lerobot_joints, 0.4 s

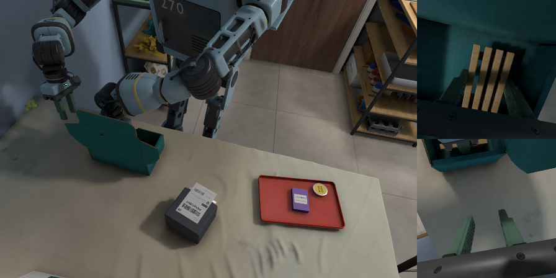R joints 50 41 -49 100 55 -82 -63, 484 -222 132, 20 19 -96, 94 25 25, 40. L joints 77 -5 -106 62 67 -67 90, 448 -60 32, 13 3 -99, 23 -97 0, 57. Torso joints 507. Base. Camera 866 504 863, -58 -28 -77, -50 86 7
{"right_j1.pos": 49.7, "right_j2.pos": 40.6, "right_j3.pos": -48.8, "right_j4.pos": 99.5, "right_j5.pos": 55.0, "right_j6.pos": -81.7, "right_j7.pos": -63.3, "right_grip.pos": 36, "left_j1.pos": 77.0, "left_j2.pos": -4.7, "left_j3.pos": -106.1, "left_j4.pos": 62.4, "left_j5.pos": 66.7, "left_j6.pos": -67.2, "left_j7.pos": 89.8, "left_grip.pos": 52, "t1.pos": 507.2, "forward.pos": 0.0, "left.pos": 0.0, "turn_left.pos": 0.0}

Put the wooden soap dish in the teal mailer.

{"right_j1.pos": 49.6, "right_j2.pos": 40.6, "right_j3.pos": -48.8, "right_j4.pos": 99.5, "right_j5.pos": 55.1, "right_j6.pos": -81.6, "right_j7.pos": -63.4, "right_grip.pos": 36, "left_j1.pos": 75.2, "left_j2.pos": -5.5, "left_j3.pos": -106.5, "left_j4.pos": 59.5, "left_j5.pos": 66.0, "left_j6.pos": -65.8, "left_j7.pos": 88.7, "left_grip.pos": 62, "t1.pos": 507.3, "forward.pos": 0.1, "left.pos": 0.0, "turn_left.pos": 0.0}
